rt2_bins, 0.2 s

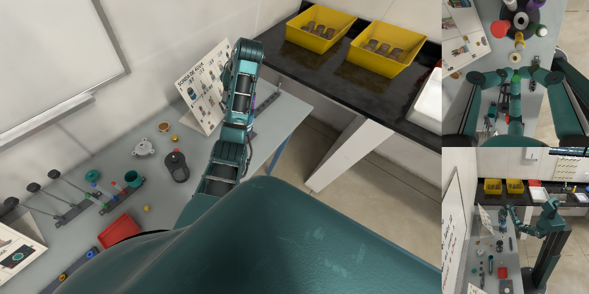R 324 -510 1091, 0 0 -100, -78 63 0, 10, tips 0 -12 151, 12 7 151, -12 7 151. Base. Head -56 57. Camera 71 -58 1593, 30 -45 -84, -83 -56 0

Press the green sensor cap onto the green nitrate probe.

0 112 103 147 128 128 128 255 128 128 128 128 128 128 128 128 128 128 128 128 128 128
